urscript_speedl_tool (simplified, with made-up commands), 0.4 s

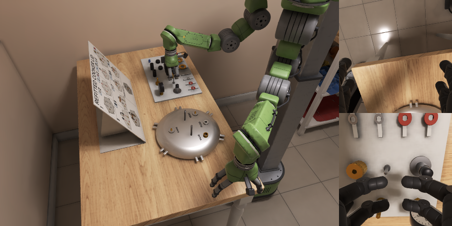R -16 885 1139, 0 100 -1, 26 -1 -96, 17, tips 18 -17 131, 18 16 131, -18 17 131, -18 -17 131. L 195 792 419, 0 100 1, -100 0 -7, 126, tips 18 74 147, 18 -74 147, -18 -74 147, -18 74 147. Base. Camera 1730, -2 72 70, 100 3 0

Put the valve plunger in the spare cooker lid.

right: speedl(in_tool([-0.001, -0.030, 0.045, 0.00, 0.00, 0.00]), a=5)
right: rq_move(214)
right: set_thumb([0.000, 0.000, 0.000])
right: set_index([0.000, 0.000, 0.000])
right: set_middle([0.000, 0.000, 0.000])
right: set_ring([0.000, 0.000, 0.000])
left: speedl(in_tool([0.000, 0.000, 0.000, 0.00, 0.00, 0.00]), a=5)
left: rq_move(0)
left: set_thumb([0.000, 0.000, 0.000])
left: set_index([0.000, 0.000, 0.000])
left: set_middle([0.000, 0.000, 0.000])
left: set_ring([0.000, 0.000, 0.000])
set_base([0.000, 0.000, 0.000])
